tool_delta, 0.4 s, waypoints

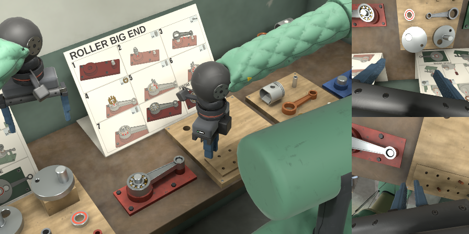R 46 800 801, 0 100 0, 46 0 89, 17. L -338 659 772, -5 100 1, -94 -5 -33, 110. Camera 1743, -3 65 76, 100 5 0

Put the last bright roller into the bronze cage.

R408632507500500472500 L500500500500500500500
